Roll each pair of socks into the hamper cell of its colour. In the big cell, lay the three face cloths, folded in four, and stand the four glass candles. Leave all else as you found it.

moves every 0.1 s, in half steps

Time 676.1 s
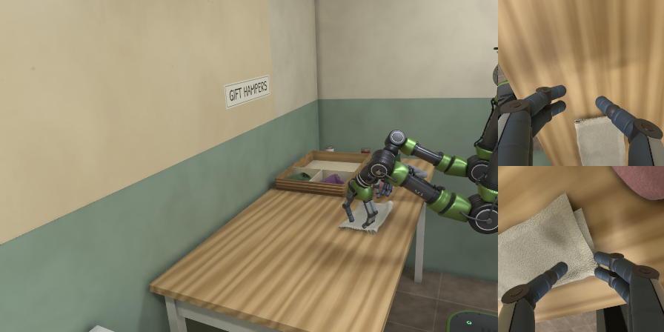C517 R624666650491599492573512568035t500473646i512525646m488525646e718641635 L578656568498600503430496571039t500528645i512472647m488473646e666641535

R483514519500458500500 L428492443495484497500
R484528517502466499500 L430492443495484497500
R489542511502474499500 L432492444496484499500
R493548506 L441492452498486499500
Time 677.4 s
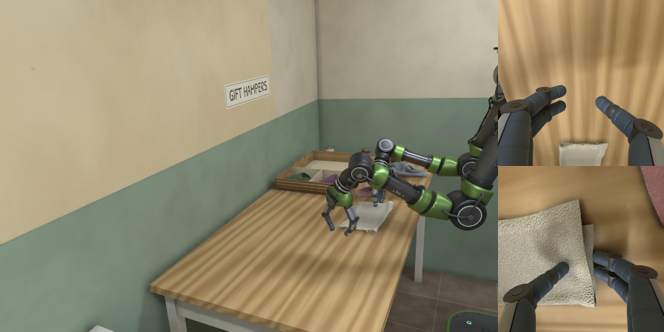C517 R621677653494599491555511583030t500476646i512523646m488523646e712639638 L559655554500600500420500561039t500528645i512472647m488473646e651637534

R498500494495500504500t500506499i500496500m500496500
R498500494495500504500i500496500m500496500
R498500494495500504500t500505500i500496500m500496500
R498500494495500504500t500504500i500495500m500496500
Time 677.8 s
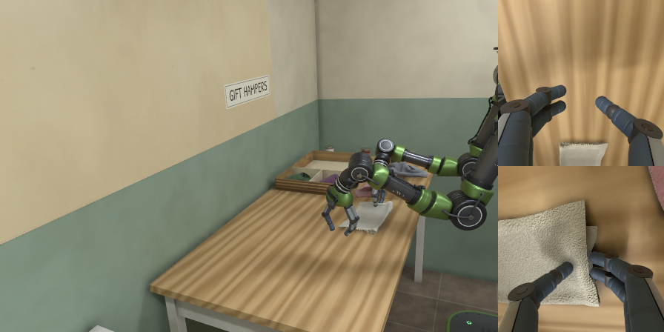C517 R620677652492599488554515583020t500481645i512519646m488519646e712639638 L559655554500600500420500561039t500528645i512472647m488473646e651637534

R498500494493500504500t500504500m500496500
R498500494491500507500t500505500i500495500m500496500
R498500494490500507500t500505500i500495500m500496500
R498500494488500508500t500505500i500495500m500496500
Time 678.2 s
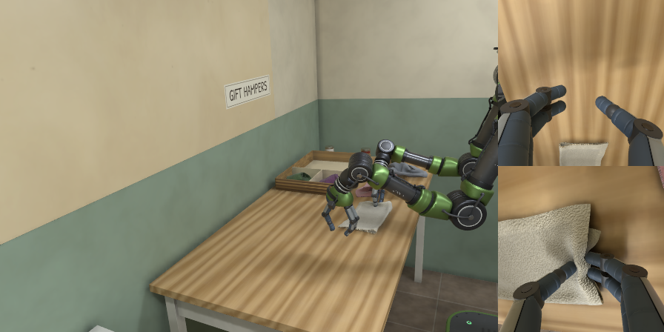C517 R620677651489598484554520582011t500486646i512514647m488515646e713639638 L559655554500600500420500561039t500528645i512472647m488473646e651637534

R498500494486500508500t500505500i500495500m500495500
R499500496490500507500t500505500i500495500m500495500
Rt500506500i500494500m500494500
Rt500501499i500493499m500493499
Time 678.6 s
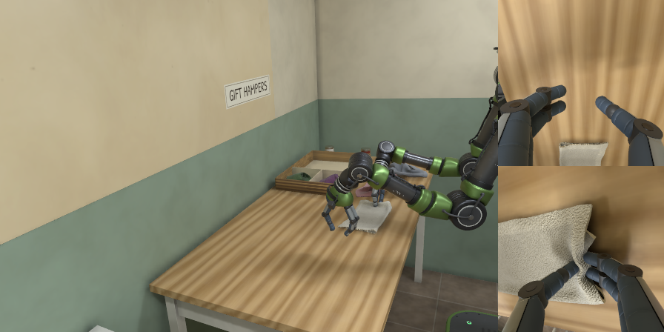C517 R619676650485596478553527581006t500489646i512512648m488513648e714640639 L559655554500600500420500561039t500528645i512472647m488473646e651637534

R502500499i500492499m500492499 L502498499
Rt500501499i500491499m500491499
Ri500491498m500491498
Rt500502499i500492498m500491498
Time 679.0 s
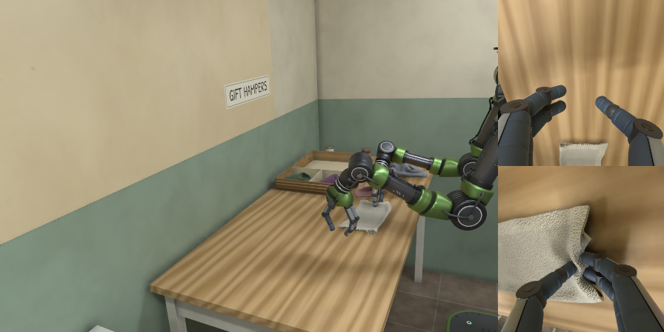C517 R619677650485596478553527580005t500487647i512508649m488509649e714640639 L559655554500600500420500561039t500528645i512472647m488473646e651637534

Rt500506498i500493497m500493497
Rt500513495i500489495m500489495
Rt500519491i500485492m500485492
Rt500519491i500484492m500484492
hold
R502498499
R502492499
R499482498
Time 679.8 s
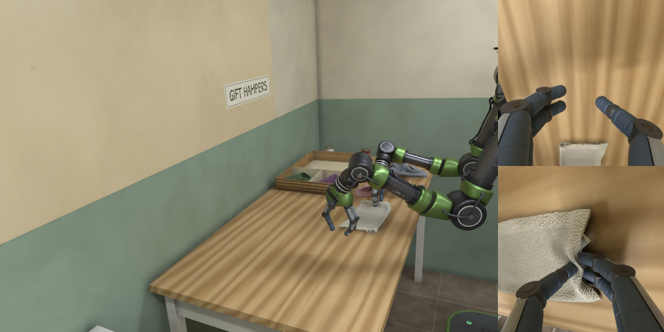C517 R619676650485596478553527580001t500488646i512506648m488507648e714640639 L559655554500600500420500561039t500528645i512472647m488473646e651637534

R495470491505500496500
R492458486510500493500
R490452478516500489500
R487450475520500488500
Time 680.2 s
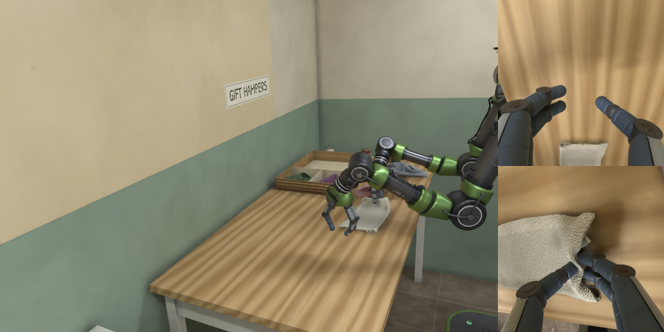C517 R618671648488598482554522582001t500488645i512506648m488507648e712639638 L559655554500600500420500561039t500528645i512472647m488473646e651637534

R486450473521500486500
R486452471521500486500
R483454469523500485500
R482456466525500485500
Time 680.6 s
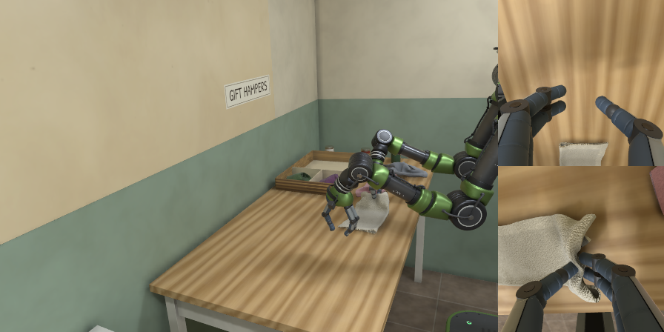C517 R616664644496600494555507583001t500489645i512506648m488507648e706637637 L559655554500600500420500561039t500528645i512472647m488473646e651637534

R479460462527500484500
R478462460528500482500
R476466459528500482500
R475468457528500482500
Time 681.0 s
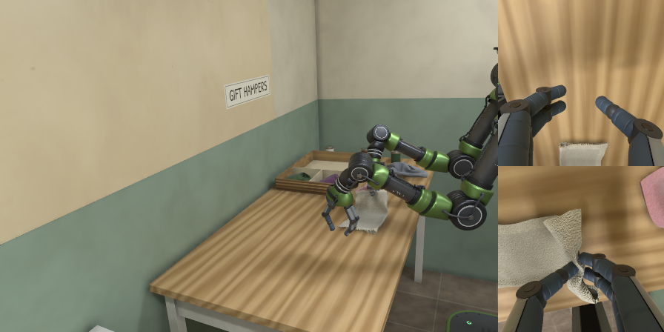C517 R612658638506599509555490583000t500489645i512506648m488507648e697634634 L559655554500600500420500561039t500528645i512472647m488473646e651637534

R475472457528500482500
R475476457528500482500
R475480455529500484500
R475486455529500484500
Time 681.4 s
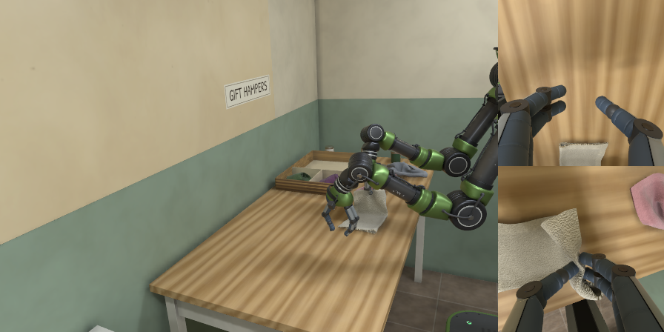C517 R608654632516596524553471580000t500490645i512506648m488507648e688629629 L559655554500600500420500561039t500528645i512472647m488473646e651637534

R474490453529500484500
R475496455528500482500
R475500455528500482500
R475504455527500484500
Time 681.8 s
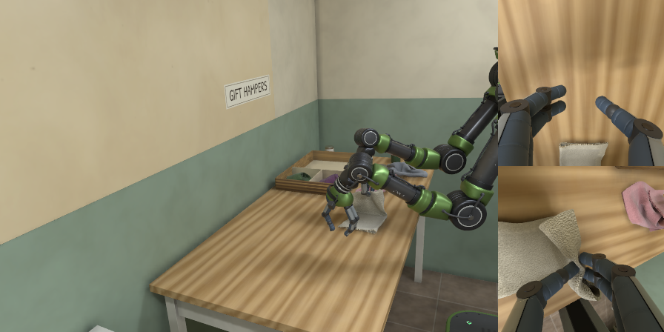C517 R603653625526589539549454574000t500490645i512506648m488507648e680623623 L559655554500600500420500561039t500528645i512472647m488473646e651637534

R475508455525500485500
R475514455521500488500
R475518455520500488500
R475520457518500489500
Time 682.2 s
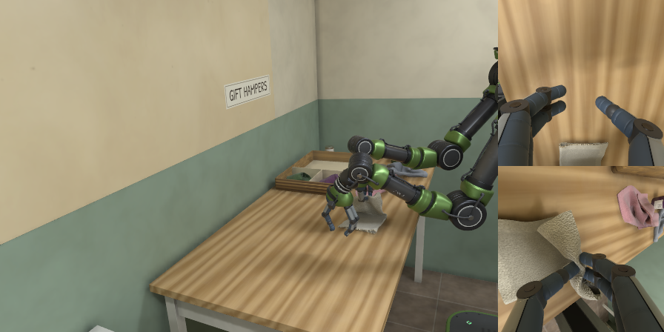C517 R599655618533581549545441567000t500490644i512506648m488507648e673616616 L559655554500600500420500561039t500528645i512472647m488473646e651637534

R479518462516500491500
R484514471512500492500
R491510482
R498504492
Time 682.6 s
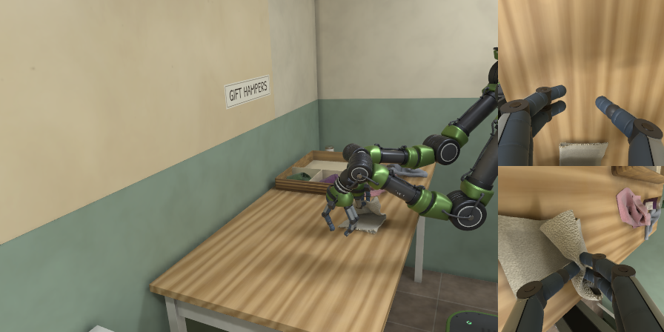C517 R596658613537575555541433562000t500490644i512506648m488507648e667610612 L559655554500600500420500561039t500528645i512472647m488473646e651637534

hold
hold
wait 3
R501502496
R497506490
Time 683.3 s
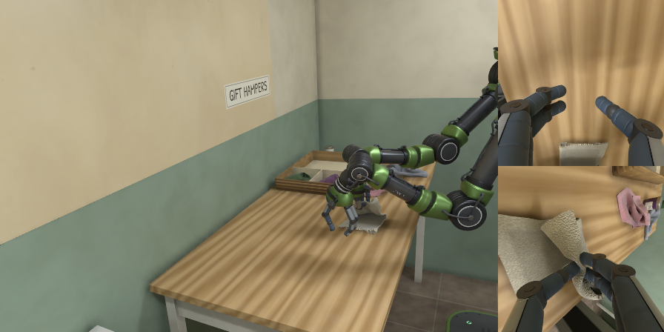C517 R596658612537574556541433562000t500490644i512506648m488507648e667609611 L559655554500600500420500561039t500528645i512472647m488473646e651637534

R493512481499500502500
R489516476
R486520473497500503500
R486520471495498504500
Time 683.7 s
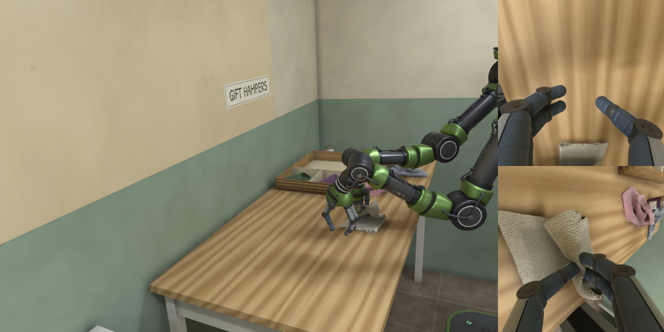C517 R594661609536575555542434562000t500490644i512506648m488507648e665607610 L559655554500600500420500561039t500528645i512472647m488473646e651637534

R486522473495498504500
R486524473493500504500
R487526475491500507500
R489526474491500507500
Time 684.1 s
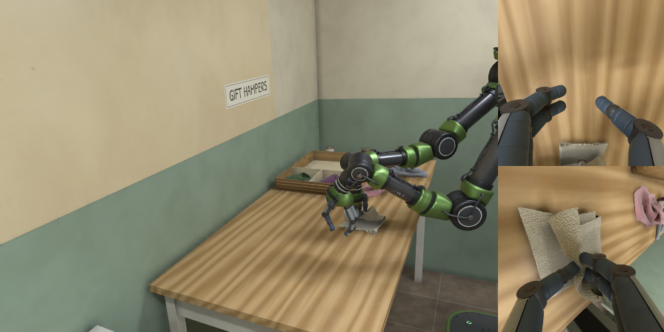C517 R591665604535578553543437565000t500490644i512506648m488507648e663603608 L559655554500600500420500561039t500528645i512472647m488473646e651637534

R492524479491500507500
R493516483
R497510490495500504500
hold
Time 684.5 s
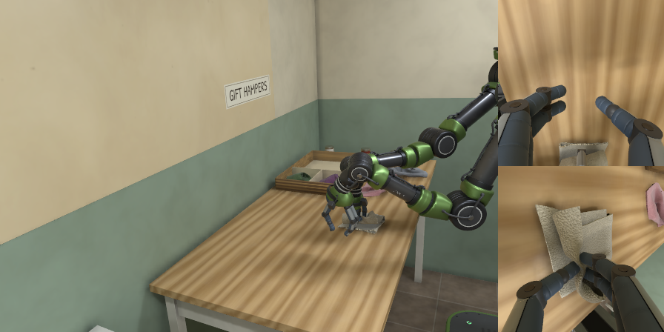C517 R589668601533580550544440567000t500490644i512506648m488507648e662602607 L559655554500600500420500561039t500528645i512472647m488473646e651637534

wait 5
R504498501
hold
hold
hold
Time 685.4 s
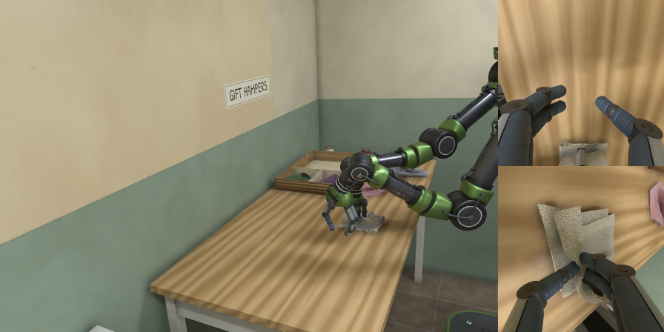C517 R589669601532581549545441567000t500490644i512506648m488507648e662602607 L559655554500600500420500561039t500528645i512472647m488473646e651637534

Rt500512495i500487493m500488494
Rt500499499i500502497m500502498
Rt500484501i500516498m500518499
Rt500478501i500523499m500518499
Rt500479501i500522500m500521500
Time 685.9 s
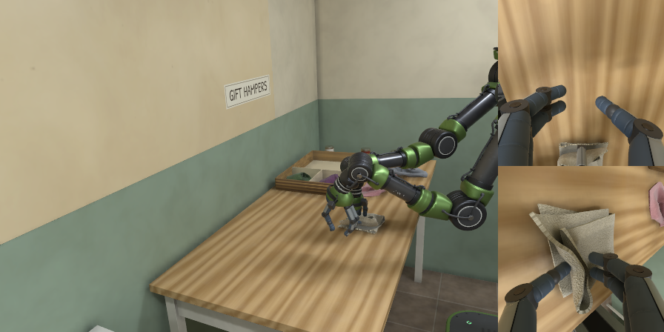C517 R589669601532581549545441567031t500474645i512523647m488522647e662602607 L559655554500600500420500561039t500528645i512472647m488473646e651637534

Rt500490500i500513500m500512500
Rt500497500i500505500
Ri500501500
Rt500501500
hold
R502498501495500504500
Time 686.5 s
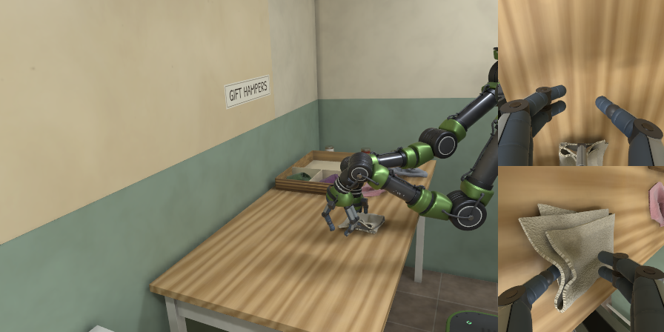C517 R589669601532581549545441567045t500468645i512531647m488531647e662602607 L559655554500600500420500561039t500528645i512472647m488473646e651637534

R502498499484500511500
R502498499475500515500
R502496499470500519500
R501494498469500521500
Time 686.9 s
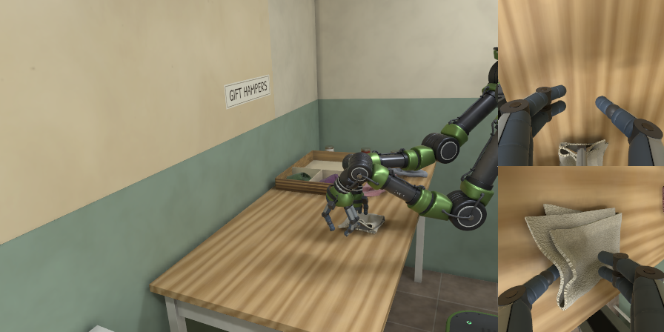C517 R588669601526588540548452573045t500468645i512531647m488531647e667609611 L559655554500600500420500561039t500528645i512472647m488473646e651637534

R500494494469500521500
R497496490469500521500
R495496489467500522500
R495494489467500522500
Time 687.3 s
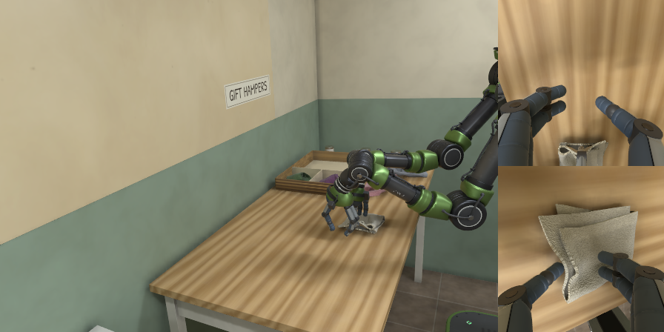C517 R588668599515596524553471580045t500468645i512531647m488531647e673617615 L559655554500600500420500561039t500528645i512472647m488473646e651637534

R495492489467500522500
R495494489470500519500
R494496487477500515500
R492496488486500508500
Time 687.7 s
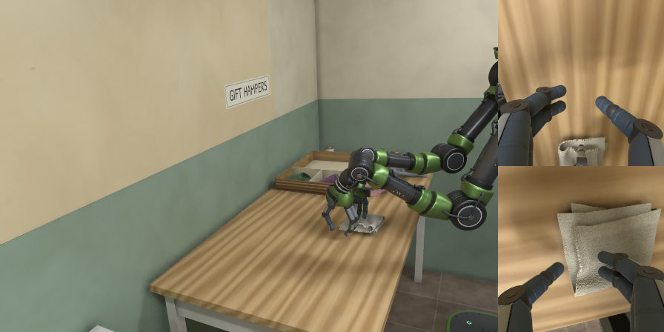C517 R586668597505600508555491583045t500468645i512531647m488531647e678622619 L559655554500600500420500561039t500528645i512472647m488473646e651637534

R494498485493500504500
R492498486
R493500483
R494500487
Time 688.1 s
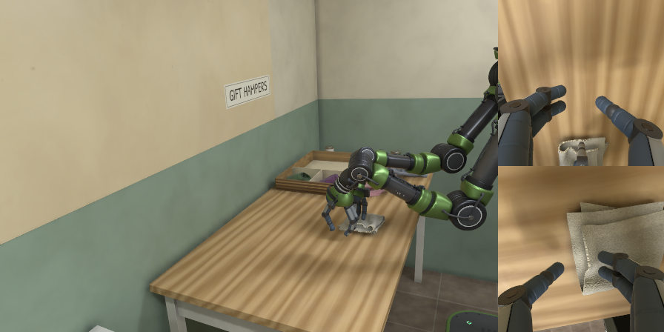C517 R584668594503600505555494583045t500468645i512531647m488531647e678621618 L559655554500600500420500561039t500528645i512472647m488473646e651637534

hold
hold
hold
hold
R502488501t500502500i500499500m500499500
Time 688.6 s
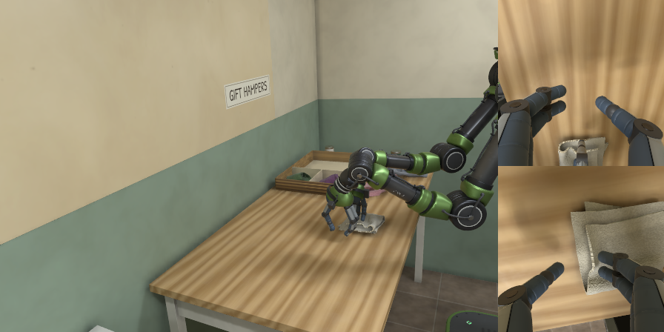C517 R584668593503600505555494583045t500468645i512531647m488531647e677621618 L559655554500600500420500561039t500528645i512472647m488473646e651637534

R505476505498500501500t500506499i500495499m500495499
R513466515497500503500t500502500i500498500m500498500
R522464527493500504500t500506499i500495499m500495499
R530470541490500507500t500499500i500500501m500500501
